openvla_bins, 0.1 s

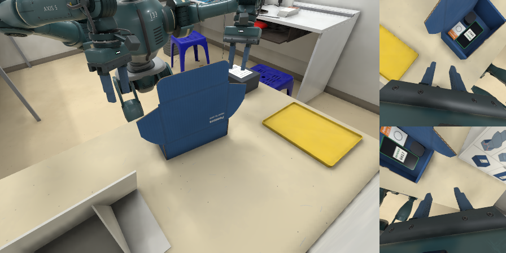R -193 -91 532, 2 84 55, -30 52 -80, 54. L 164 -209 677, -9 93 35, -87 -25 43, 34. Base. Camera 518, -7 -73 -68

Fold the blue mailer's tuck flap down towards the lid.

138 129 119 121 112 114 126 131 134 113 121 143 151 79 128 128 128
